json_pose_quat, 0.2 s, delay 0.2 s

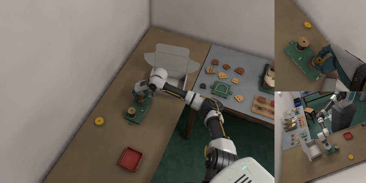R 464 -593 890, 0 0 -100, 99 15 0, 25, tips 15 27 124, 24 67 126, 6 67 125, -10 42 56, -22 41 51. Base. Camera 204 145 2051, 21 -54 -82, -95 -30 -4
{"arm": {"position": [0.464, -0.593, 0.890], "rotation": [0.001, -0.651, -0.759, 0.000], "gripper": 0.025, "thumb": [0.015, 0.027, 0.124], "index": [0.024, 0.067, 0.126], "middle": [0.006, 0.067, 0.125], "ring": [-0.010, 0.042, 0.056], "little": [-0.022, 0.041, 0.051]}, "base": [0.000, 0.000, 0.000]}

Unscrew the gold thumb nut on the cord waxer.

{"arm": {"position": [0.465, -0.593, 0.890], "rotation": [0.001, -0.444, -0.896, -0.003], "gripper": 0.010, "thumb": [0.015, 0.036, 0.122], "index": [0.023, 0.060, 0.124], "middle": [0.006, 0.061, 0.123], "ring": [-0.011, 0.044, 0.055], "little": [-0.021, 0.041, 0.051]}}
